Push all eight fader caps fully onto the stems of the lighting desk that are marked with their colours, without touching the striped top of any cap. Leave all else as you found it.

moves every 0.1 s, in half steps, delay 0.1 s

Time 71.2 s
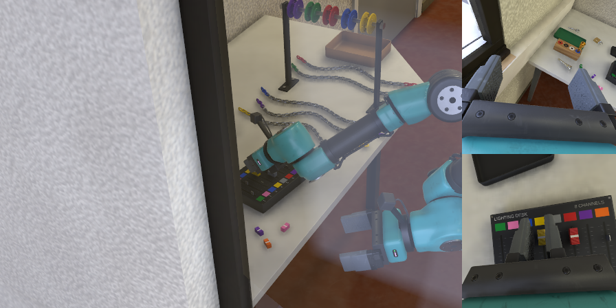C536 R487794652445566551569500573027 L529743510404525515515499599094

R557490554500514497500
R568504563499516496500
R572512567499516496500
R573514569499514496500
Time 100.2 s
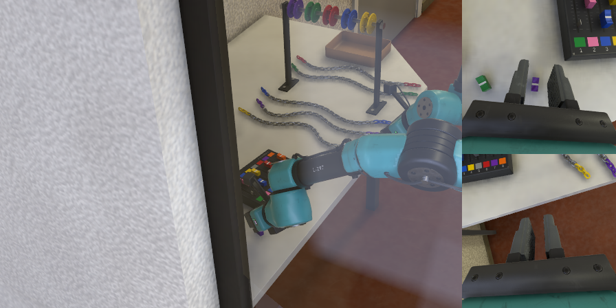C536 R570775638446569548566500575017 L486802602456563564582500557029

L500528500
L500524500
L500518500
L500510500
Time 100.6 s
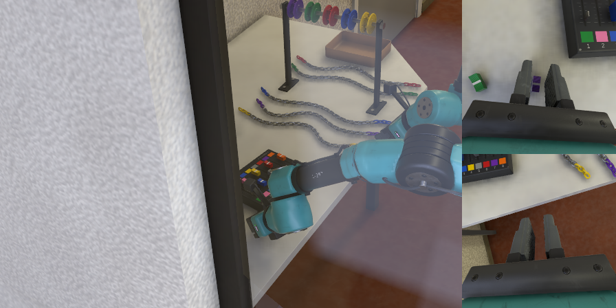C536 R570775638446569548566500575017 L486808602456563564582500557022

L499504499
hold
hold
L501500501500500500478
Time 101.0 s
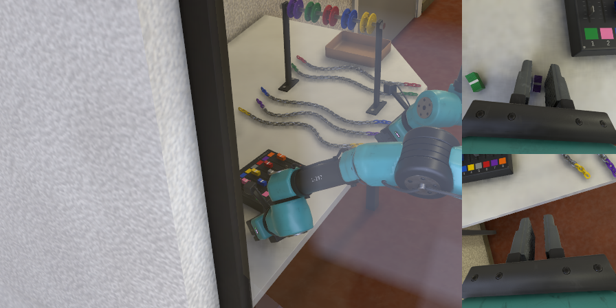C536 R570775637446569548566500575017 L486809602456563564582500557022

hold
hold
hold
hold
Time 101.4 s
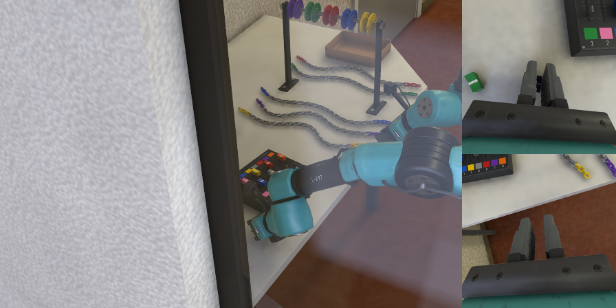C536 R570775638446569548566500575017 L486809602456563564582500557011

hold
L501486501503498503500
L504474507505496506500
L509468516507494507500
L514470525508492506500
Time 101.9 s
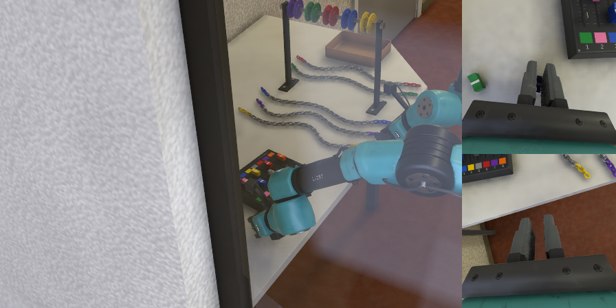C536 R570775638446569548566500575017 L487805603452560564581501559011

L517470531508492506500
L521472538507492507500
L522478542504492504500
L525480548503492503500
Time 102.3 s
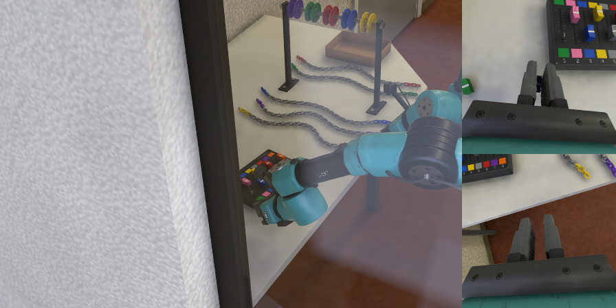C536 R570775637446569548566500575017 L491799610445554564577502564010

L530482554501492501500
L533484560500494500500
L539486575499496499500
L543490586497498497500
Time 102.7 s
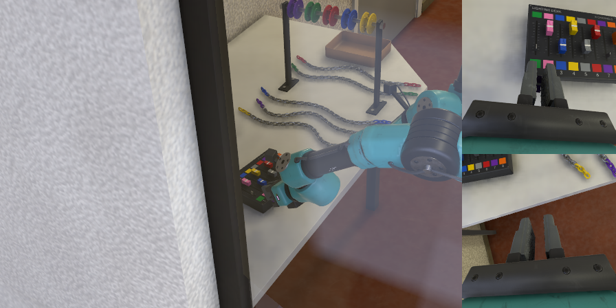C536 R570775637446569548566500575017 L498795623442554561573502568010

L547494593497498497500
L545500588494496497500
L539504575494494497500
L530508559495492494500
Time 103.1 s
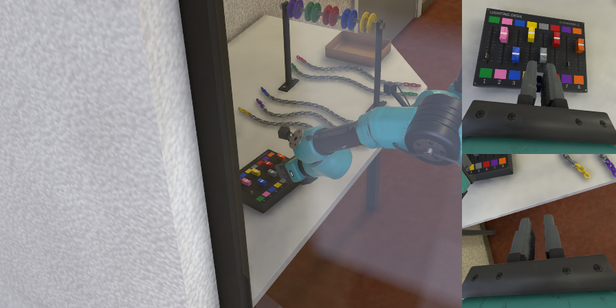C536 R570775637446569548566500575017 L508794642441557558571502570010

L519508539496494493500
L512508525498496491500
L504504513499498493500
L502502509499498496500
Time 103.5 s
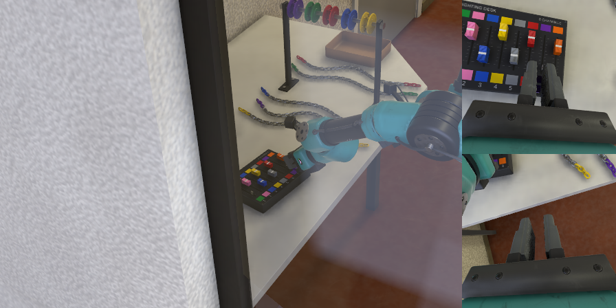C536 R570775638446569548566500575017 L511796650442562553568500573010

hold
hold
hold
hold
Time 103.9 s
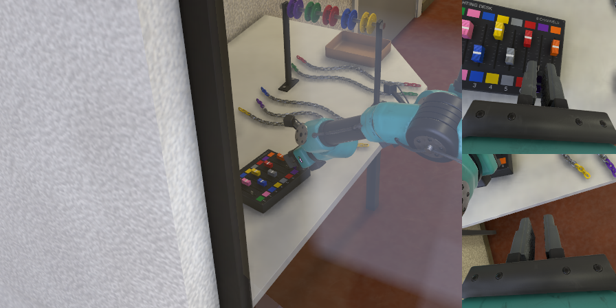C536 R570775638446569548566500575017 L512796651443563553568500574010

L491502508
L482502519
L479504522
L482502519
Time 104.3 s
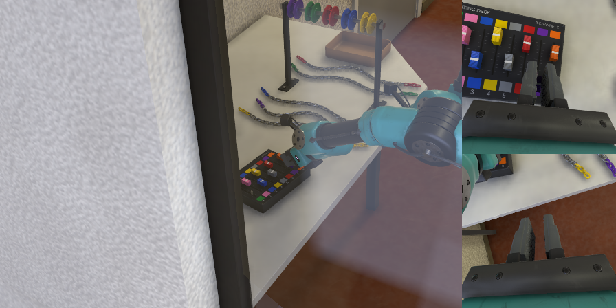C536 R570775637446569548566500575017 L509796654443563552567500574010

L488506514
L494506508
L497510503
L500510500
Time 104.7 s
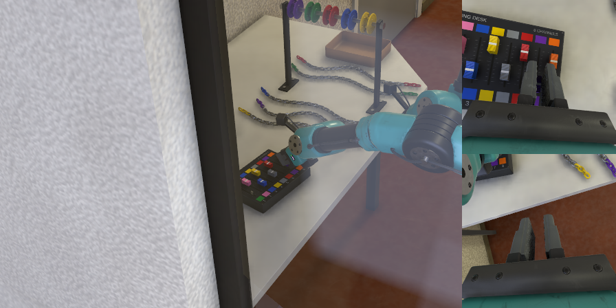C536 R570775637446569548566500575017 L507798656442563553568500574010

L501512499
L501516499499500499500
L500522500
L500524500
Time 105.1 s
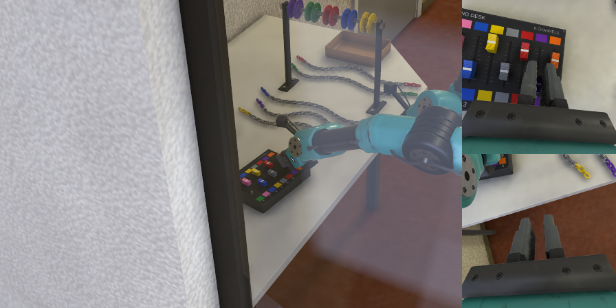C536 R570775637446569548566500575017 L507800656442563553568500574010

L501516499
L501506499
hold
L500504500
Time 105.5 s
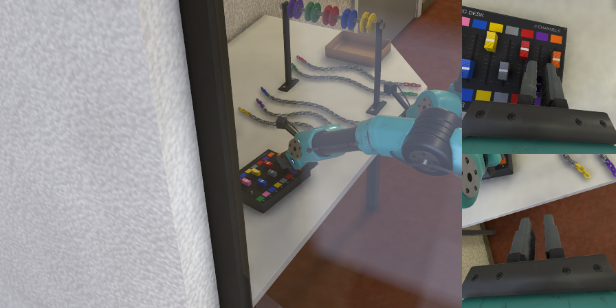C536 R570775637446569548566500575017 L507800656443563553568500574011

hold
hold
L500504500500500500510
L500504500500500500506
hold
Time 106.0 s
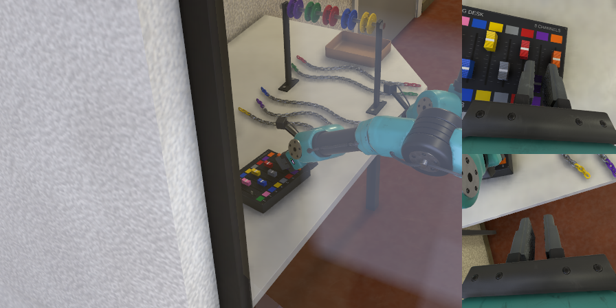C536 R570775637446569548566500575017 L507801656443563553568500574017

hold
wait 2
L500474500501500501500
L500450497503500503513
L492450485500496503500
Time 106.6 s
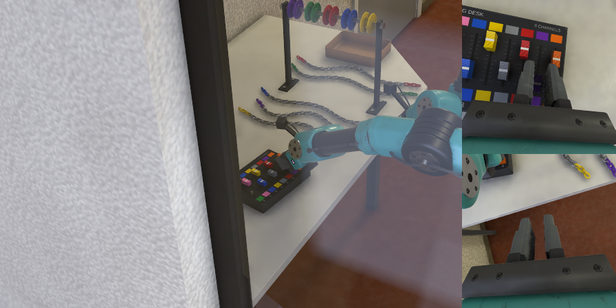C536 R570775638446569548566500575017 L507797656442562553568500574017

L482470468499490501500
L470486446499484501500
L460498426497478500500
L453506416497476500500
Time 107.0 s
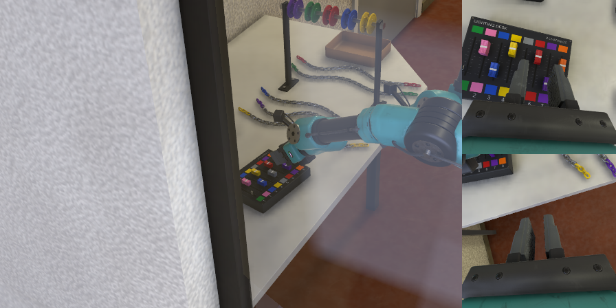C536 R570775638446569548566500575017 L502792647437562547561501579030

L450506413499476501500
L449506408498474504500
L451506407498476504500
L451508407500476506500
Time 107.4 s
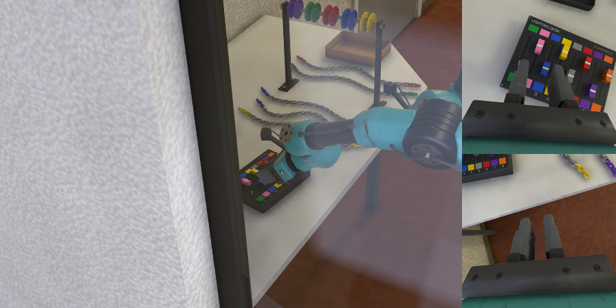C536 R570775638446569548566500575017 L491793627428561535545503589030

L451512407500476506500
L452510411501476507500
L451514407502476509500
L455516412502478511500
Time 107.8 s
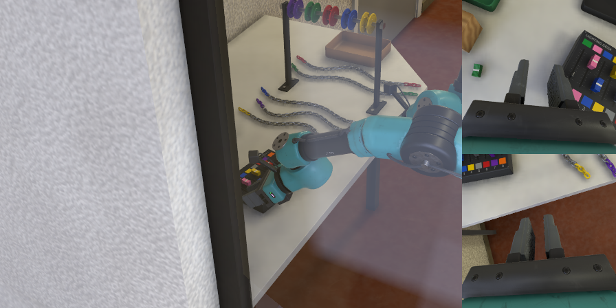C536 R570775637446569548566500575017 L480795607421557522529503596030

L455520412504478513500
L465520432506482513500
L473522444505486512500
L484518468502492509500
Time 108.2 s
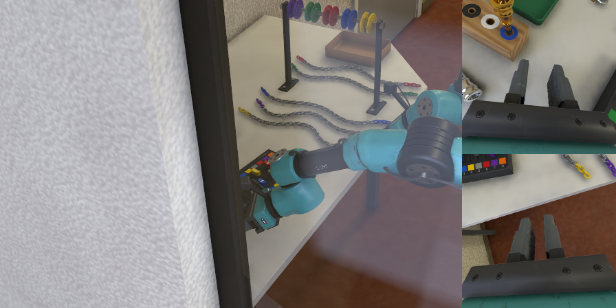C536 R570775637446569548566500575017 L472799590414549513515501599030

L492512483503496506500
L499504496
hold
hold
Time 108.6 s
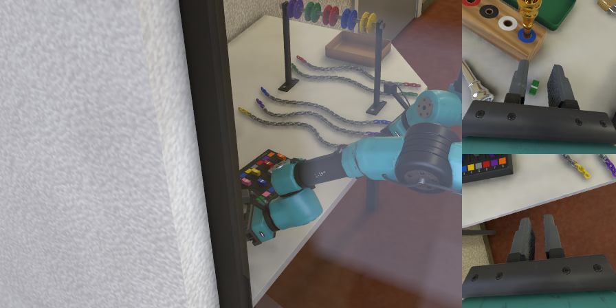C536 R570775638446569548566500575017 L470801586412546511513500599030

L499514499500500500492
L497528500
L499530499
L500524500
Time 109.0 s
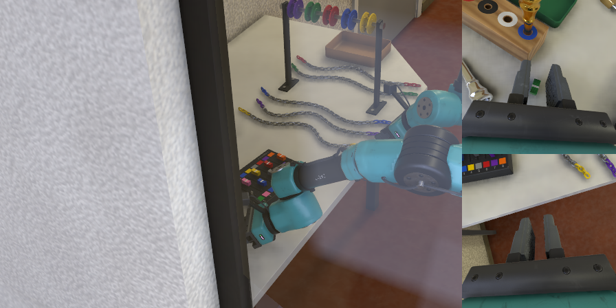C536 R570775638446569548566500575017 L470805586412546511513500599021

L500518500
L500512500
hold
hold
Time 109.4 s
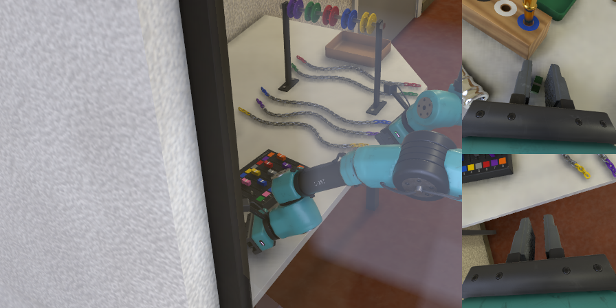C536 R570775638446569548566500575017 L470808586412546511513500599022

hold
L500500500500500500478
hold
hold
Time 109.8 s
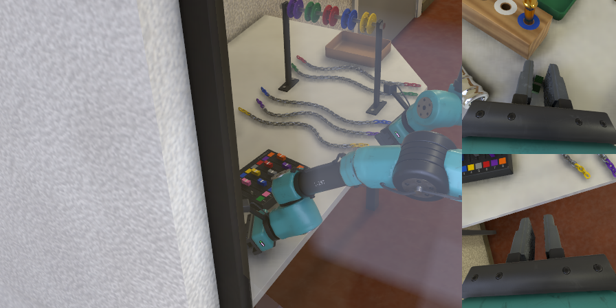C536 R570775638446569548566500575017 L470808586412546511513500599011

hold
hold
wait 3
L505478509500506503500
L512456522501516504500
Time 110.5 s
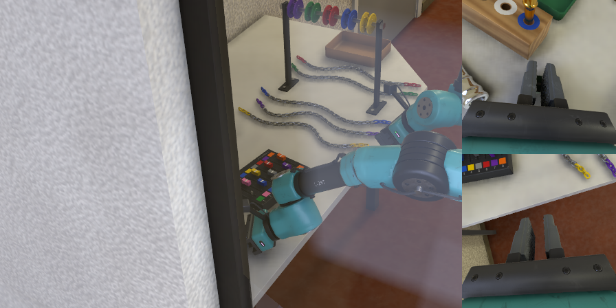C536 R570775638446569548566500575017 L470808586412546512513500599011

L522444545503526506500
L532450562503534506500
L542458578501536504500
L544472584501536501500
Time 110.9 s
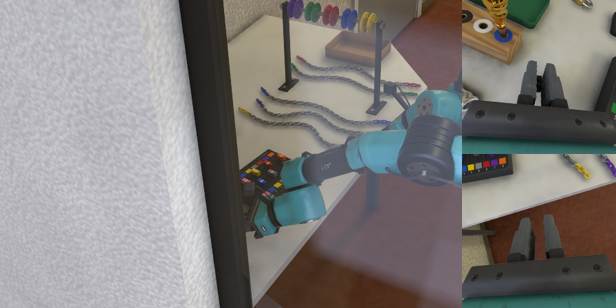C536 R570775638446569548566500575017 L476797597414542531534500594011

L545484588501538499500
L544494587499536499500
L539502575497532497500
L531508561496528496500
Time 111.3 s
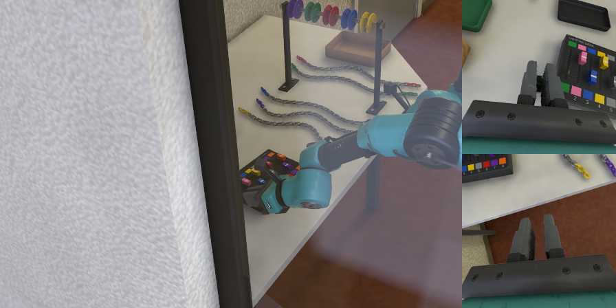C536 R570775637446569548566500575017 L485794616426543552558500582011

L518510538496520496500
L510506520497512497500
L504502507
hold
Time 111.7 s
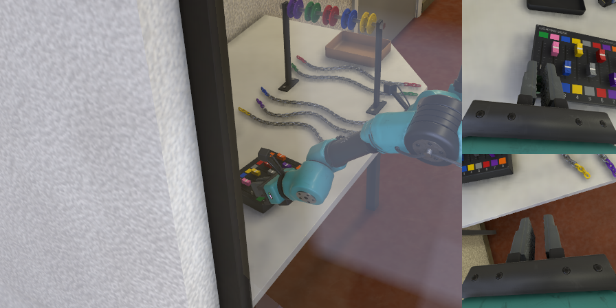C536 R570775637446569548566500575017 L489796623435546560568500574011

L500500500
hold
L497500503
L487500512
L478502523
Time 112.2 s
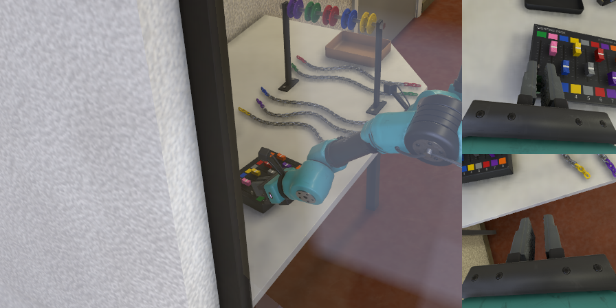C536 R570775637446569548566500575017 L488796624435546560568500574011

L476504527
L479504525
L485506516
L491506508
